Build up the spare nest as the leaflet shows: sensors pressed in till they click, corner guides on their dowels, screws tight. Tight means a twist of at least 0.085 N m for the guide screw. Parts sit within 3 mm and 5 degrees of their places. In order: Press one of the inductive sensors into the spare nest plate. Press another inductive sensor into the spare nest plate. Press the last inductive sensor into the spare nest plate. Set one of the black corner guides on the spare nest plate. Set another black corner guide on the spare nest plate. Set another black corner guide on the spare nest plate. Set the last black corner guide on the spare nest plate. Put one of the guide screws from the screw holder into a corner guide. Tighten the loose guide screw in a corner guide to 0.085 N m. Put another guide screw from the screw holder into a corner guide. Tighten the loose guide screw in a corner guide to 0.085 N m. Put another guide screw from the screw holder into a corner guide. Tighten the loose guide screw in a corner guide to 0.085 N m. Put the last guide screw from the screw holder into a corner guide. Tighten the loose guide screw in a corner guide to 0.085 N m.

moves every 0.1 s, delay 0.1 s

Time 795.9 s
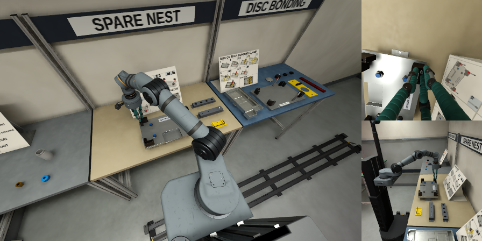C551 R435670391500600501401500515019e480586353 E483552

R500499500500445500500
R500500500500446500500
R500500500500446500500
R500500500500446500500
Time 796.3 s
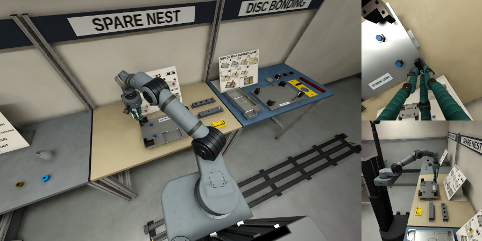C551 R435670391500600501422501437019e479584353 E483552

R500500500500446500500
R500500500500446500500e500502501
R500500500500445500500
R500500500500446500500
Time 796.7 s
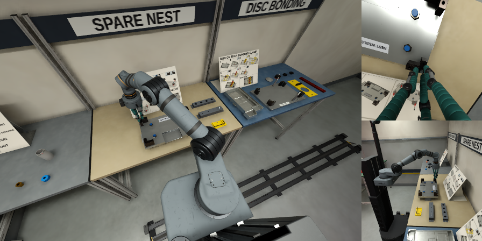C551 R435670391500600501494500400019e479584353 E483552

R500500500500446500500
R500500500500446499500
R500500500500446499500
R500500500500446500500
